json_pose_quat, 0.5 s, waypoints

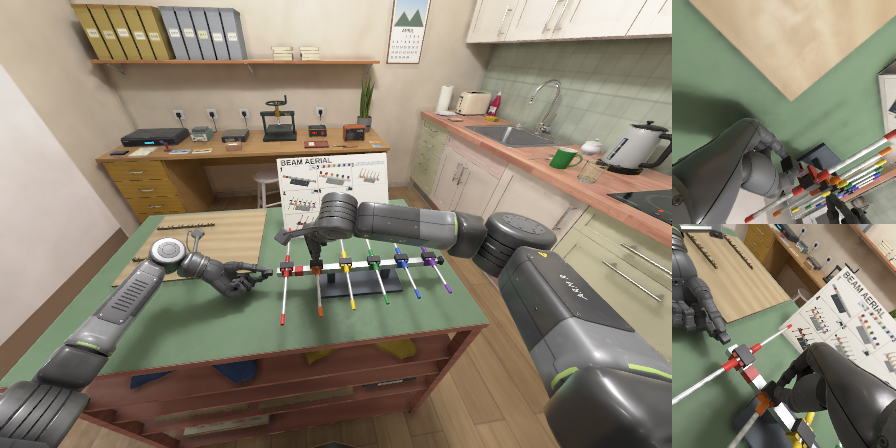R 515 -53 120, 0 0 -100, 97 24 0, 0, tips 15 42 124, 17 54 125, 7 44 68, -10 41 61, -21 40 55. L 531 95 68, -11 -99 1, 0 1 100, 6, tips 15 -32 124, 15 -62 125, 7 -45 63, -10 -43 56, -22 -42 51. Base. Head -12 36. Camera 93 -18 555, 77 -17 -61, -21 -98 1
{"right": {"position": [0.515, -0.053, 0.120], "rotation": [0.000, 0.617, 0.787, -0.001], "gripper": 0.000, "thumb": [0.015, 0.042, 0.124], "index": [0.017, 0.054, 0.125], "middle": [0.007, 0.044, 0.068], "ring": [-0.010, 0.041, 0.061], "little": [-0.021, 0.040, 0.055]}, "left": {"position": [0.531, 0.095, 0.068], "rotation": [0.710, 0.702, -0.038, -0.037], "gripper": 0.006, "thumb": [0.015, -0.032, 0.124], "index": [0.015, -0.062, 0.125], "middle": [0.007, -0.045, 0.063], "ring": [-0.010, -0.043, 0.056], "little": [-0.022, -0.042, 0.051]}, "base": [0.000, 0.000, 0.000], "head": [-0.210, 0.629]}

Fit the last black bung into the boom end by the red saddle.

{"right": {"position": [0.516, -0.054, 0.120], "thumb": [0.016, 0.047, 0.122], "index": [0.017, 0.050, 0.125], "middle": [0.007, 0.043, 0.069], "ring": [-0.010, 0.041, 0.062]}, "left": {"position": [0.531, 0.094, 0.068], "gripper": 0.000, "thumb": [0.017, -0.046, 0.120], "index": [0.018, -0.048, 0.120], "ring": [-0.011, -0.043, 0.056], "little": [-0.022, -0.042, 0.050]}}
